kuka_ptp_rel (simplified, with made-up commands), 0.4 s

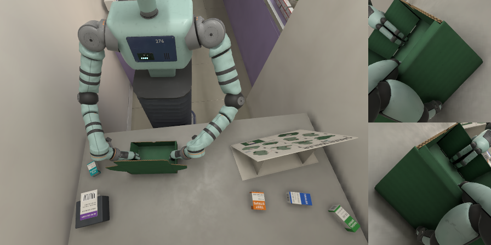R joints 26 30 -27 79 96 -86 -48, 435 -163 816, 5 1 -100, -2 100 0, 20, tips 13 32 101, 19 65 105, 3 65 106. L joints 35 31 -49 82 90 -67 -36, 430 79 815, 6 2 -100, -3 100 1, 3, tips 14 -37 101, 23 -52 105, 4 -53 105. Torso joints 340. Base. Camera 648 152 1713, -43 -4 -90, -1 100 -4

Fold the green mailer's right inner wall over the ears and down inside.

R: PTP_REL {A1 1.43, A2 0.46, A3 -2.95, A4 1.93, A5 -4.95, A6 -0.99, A7 5.70}
R: GRIP(4.3)
R: SET_thumb({thumb_x 1.1, thumb_y 2.7, thumb_z -1.7})
R: SET_middle({middle_x -0.1, middle_y 1.2, middle_z 0.6})
L: PTP_REL {A1 2.50, A2 -0.22, A3 -2.85, A4 0.47, A5 -3.98, A6 -2.74, A7 6.90}
L: GRIP(0.5)
